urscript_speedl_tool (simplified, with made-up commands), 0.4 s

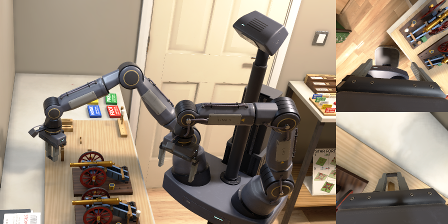R -302 1159 1520, 0 100 0, -78 0 63, 29. L 163 957 1254, 0 100 0, -84 0 55, 110. Base. Camera 1208, 7 50 86, 99 -14 0

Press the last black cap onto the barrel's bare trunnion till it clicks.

right: speedl(in_tool([-0.035, -0.131, -0.145, 0.01, 0.00, -0.69]), a=5)
right: rq_move(255)
left: speedl(in_tool([0.000, 0.000, 0.000, 0.00, 0.00, 0.00]), a=5)
left: rq_move(0)
set_base([0.000, 0.000, 0.000])
